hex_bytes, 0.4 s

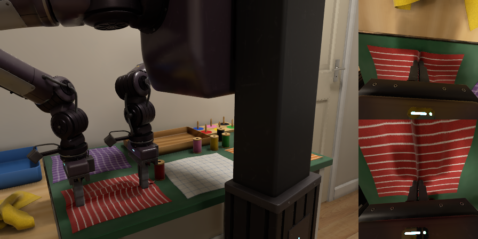R -111 371 740, 0 100 0, -49 0 87, 2. L -267 371 651, 0 100 0, -49 0 87, 2. Base. Camera 1164, -1 24 97, 100 2 0

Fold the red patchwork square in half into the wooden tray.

7F7801767800800800FFF803803777800800800FFF800800800
